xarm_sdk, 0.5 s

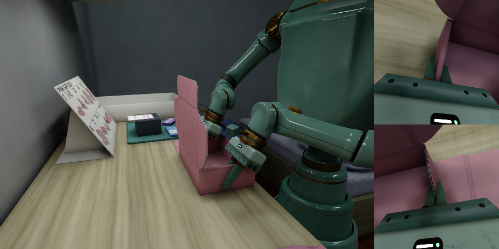R 448 -125 19, 48 0 -88, -1 -100 0, 2. L 444 113 26, 55 0 -83, 1 -100 0, 10. Base. Camera 672 586 355, -25 -92 -30, -97 26 -1
right.set_servo_cartesian([448.0, -124.8, 19.1, -179.9, -28.4, -0.4])
right.set_gripper_position(19)
left.set_servo_cartesian([443.5, 113.4, 26.0, 179.7, -33.5, 0.8])
left.set_gripper_position(79)
base.move(0.0, 0.0, 0.0)

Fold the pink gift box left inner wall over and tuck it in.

right.set_servo_cartesian([444.3, -122.2, 16.9, -179.5, -28.1, 0.0])
right.set_gripper_position(197)
left.set_servo_cartesian([444.9, 113.7, 13.7, 179.7, -34.9, 1.1])
left.set_gripper_position(72)
